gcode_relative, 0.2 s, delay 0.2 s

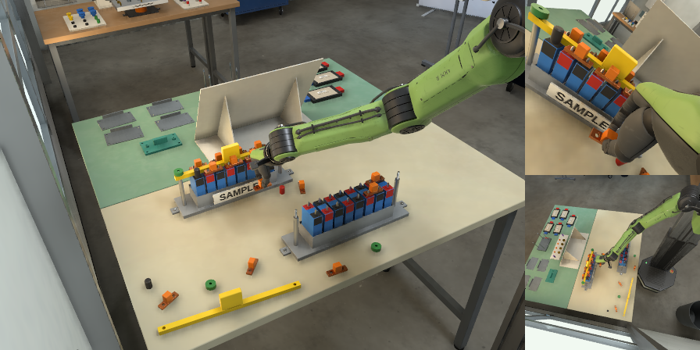R 394 -613 83, -1 -8 -100, 19 -98 8, 2, tips 15 34 124, 16 59 125, 7 43 65, -10 41 57. Base. Camera 628 390 879, -18 -78 -60, -97 26 -4

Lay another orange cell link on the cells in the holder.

G91 G1 X-6.3 Y8.6 Z39.8 A-3.2 B0.5 C-0.9 S0.0
